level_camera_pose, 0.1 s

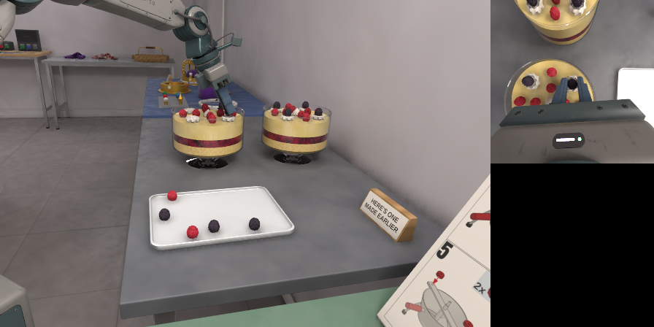R -36 193 890, 41 90 16, 37 0 -93, 20. Base. Camera 360, 2 37 93, 100 -4 0
R491548472541590516537500407020 B500500500

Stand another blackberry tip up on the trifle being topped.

R491549472541590516537500407030
